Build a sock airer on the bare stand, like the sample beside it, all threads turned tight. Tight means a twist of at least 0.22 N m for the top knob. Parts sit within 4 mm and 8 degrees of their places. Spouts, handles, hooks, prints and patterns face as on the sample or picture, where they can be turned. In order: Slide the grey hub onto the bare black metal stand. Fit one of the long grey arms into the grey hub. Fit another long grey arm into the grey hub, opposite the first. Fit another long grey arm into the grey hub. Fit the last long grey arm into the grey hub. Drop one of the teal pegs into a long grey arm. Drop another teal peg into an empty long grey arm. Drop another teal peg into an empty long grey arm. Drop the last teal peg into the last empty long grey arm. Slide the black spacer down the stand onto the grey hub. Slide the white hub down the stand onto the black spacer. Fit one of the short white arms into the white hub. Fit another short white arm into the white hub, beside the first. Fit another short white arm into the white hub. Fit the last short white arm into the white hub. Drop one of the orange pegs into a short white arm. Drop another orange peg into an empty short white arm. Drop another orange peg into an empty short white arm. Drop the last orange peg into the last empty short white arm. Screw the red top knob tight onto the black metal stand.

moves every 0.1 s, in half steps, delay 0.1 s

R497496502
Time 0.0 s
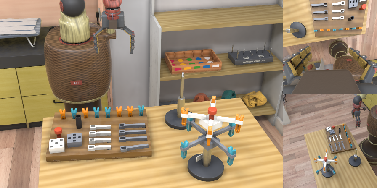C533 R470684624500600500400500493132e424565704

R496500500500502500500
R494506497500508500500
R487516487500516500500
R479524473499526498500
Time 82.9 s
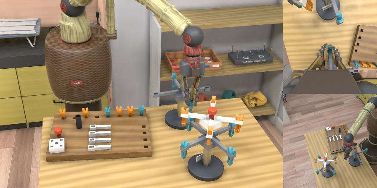C533 R551717583502600493402500478014e478620661

hold
hold
hold
hold
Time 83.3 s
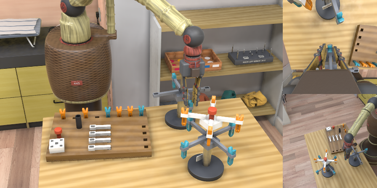C533 R551718583502600493403500478027e478621661

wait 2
R498484504
R498470504
R497462502
R495464503500498500500
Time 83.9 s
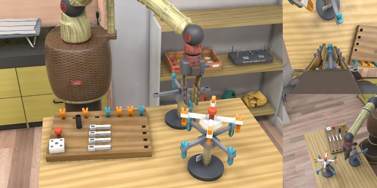C533 R551715583502600493402500478026e477620662

R484470505501488502500
R468478509501480502500
R446488518502472499500
R424494524502466499500
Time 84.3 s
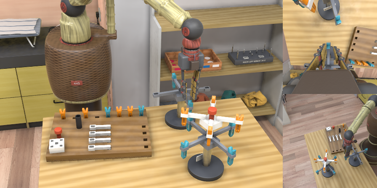C533 R548710584502600494405500470027e475615663

R408498529503462501500
R400504531501462502500
R400510531501462502500
R400514531502462503503
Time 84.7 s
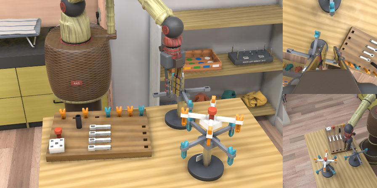C533 R529710589504600495416500446026e463601667

R402516530502462503500
R399518530502464503500
R399520530502464503500
R400524531502462503500
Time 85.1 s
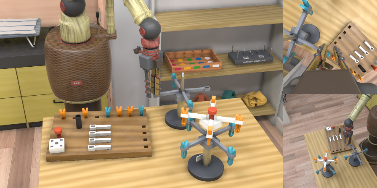C533 R508715595504600497434500424027e452592671

R400528531502462503500
R400530531502462503500
R402530530501464502500
R405532528501464502500
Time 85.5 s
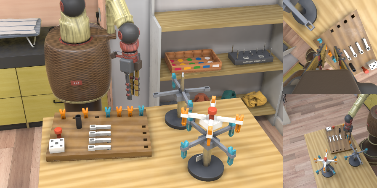C533 R487721600503600499458500409030e443588673

R413532526500462504500
R424532524500462504500
R441530518499462503500
R457528514499464503500
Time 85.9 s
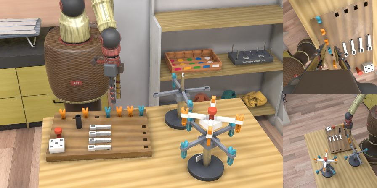C533 R468729606502600500485500401030e435586674

R473526509499472503500
R487522505501480502500
R495516503501490502500
R497510502
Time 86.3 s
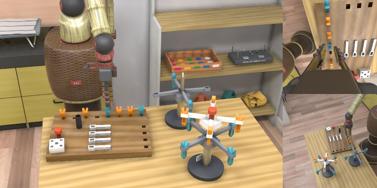C533 R462735607501600500507500400030e434588672

hold
hold
hold
hold
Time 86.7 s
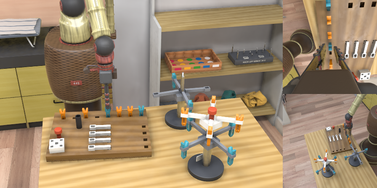C533 R462737607500600500508500400029e434589671

R498498501
R500498500
R500498500
hold
